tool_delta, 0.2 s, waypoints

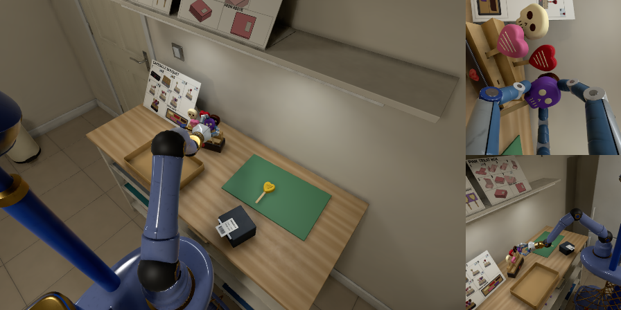R -122 832 965, 24 31 92, 75 -66 3, 50, tips 0 -31 146, 29 17 146, -29 17 146. Base. Camera 1026, 0 74 68, 100 1 0

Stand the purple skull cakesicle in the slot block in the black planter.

R508497508490507508485t500510497i487493496m514492496 B500500500
